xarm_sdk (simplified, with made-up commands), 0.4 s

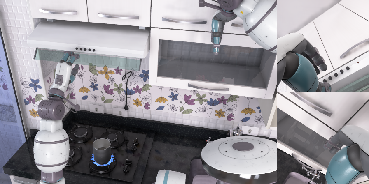R 501 84 873, 0 0 -100, 100 0 0, 119, tips 21 -14 152, 30 130 154, 6 130 155. L 448 683 749, 100 -1 4, 4 1 -100, 30, tips 21 -33 153, 30 -83 155, 6 -83 154. Camera -618 158 1265, 85 18 -50, 22 -97 1
right.set_servo_cartesian([501.3, 84.2, 872.6, -180.0, -0.1, 90.0])
right.set_gripper_position(850)
right.move_thumb(21.3, -13.5, 151.9)
right.move_index(30.0, 129.5, 153.6)
right.move_middle(5.7, 130.2, 154.5)
left.set_servo_cartesian([448.1, 683.3, 749.1, -88.0, 0.4, -90.8])
left.set_gripper_position(214)
left.move_thumb(20.7, -32.8, 153.3)
left.move_index(29.5, -82.9, 154.9)
left.move_middle(5.5, -83.3, 154.4)

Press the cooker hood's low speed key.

right.set_servo_cartesian([501.8, 84.3, 872.4, -180.0, 0.0, 90.0])
left.set_servo_cartesian([440.3, 691.2, 782.7, -87.7, 0.3, -90.4])
left.set_gripper_position(211)
left.move_thumb(20.9, -32.8, 153.4)
left.move_middle(5.5, -83.2, 154.3)
